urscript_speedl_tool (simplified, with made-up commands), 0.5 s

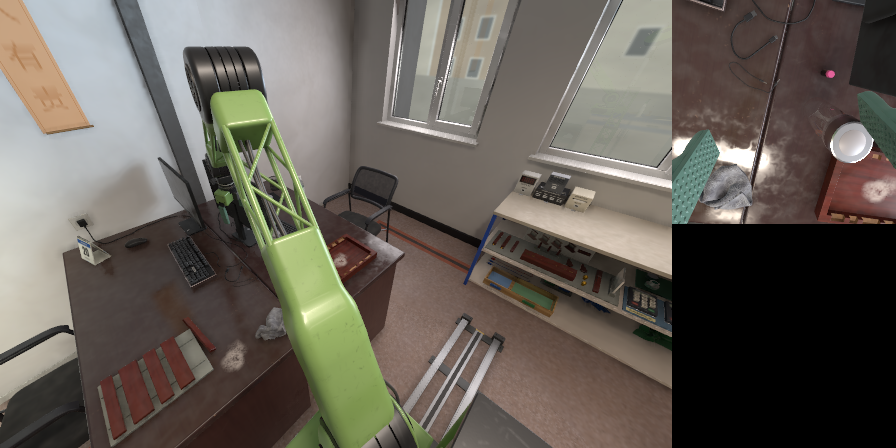R -432 578 898, -10 98 19, 29 -15 94, 104. Base. Camera 979, 0 58 81, 100 0 0

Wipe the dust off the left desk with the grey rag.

speedl(in_tool([0.000, 0.000, 0.000, 0.00, 0.00, 0.00]), a=5)
rq_move(0)
set_base([0.000, -0.031, 0.000])
